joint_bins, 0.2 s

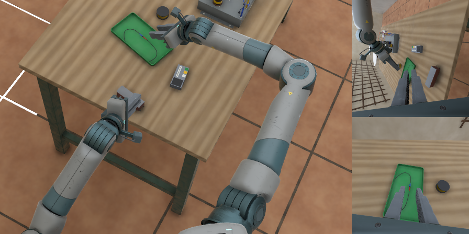R joints -29 96 20 90 -99 38 19, 639 -717 101, 69 -12 -71, -16 -99 0, 28. L joints 73 -11 -65 90 61 -59 115, 516 -403 205, 10 -84 -53, -32 47 -82, 7. Torso joints 593. Camera 82 297 1714, 18 -42 -89, -84 -53 9

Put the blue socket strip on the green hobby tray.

done
